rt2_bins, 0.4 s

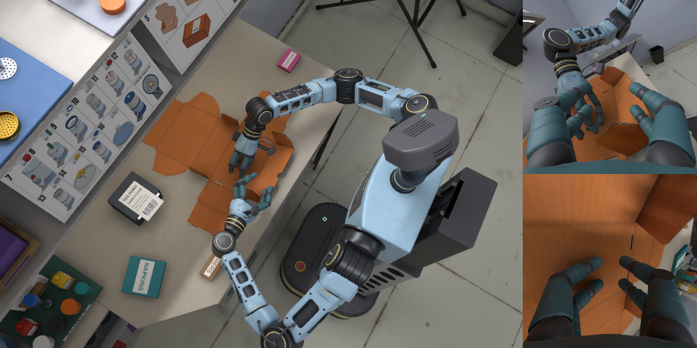R 481 63 25, -3 61 -79, -5 79 61, 21, tips 18 -17 130, 19 20 131, -19 20 131, -19 -17 130. L 393 100 99, 2 -99 -14, -88 5 -48, 50, tips 19 33 131, 19 -33 131, -19 -33 131, -19 38 131. Base. Camera 225 529 1491, 12 -31 -94, -88 -48 5

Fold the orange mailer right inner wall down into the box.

0 128 128 128 128 128 128 176 129 126 128 128 128 128 128 128 128 128 125 129 165 131 126 128 172 140 139 128 128 128 128 128 128 128 128 128 128 125 128 128 128 128
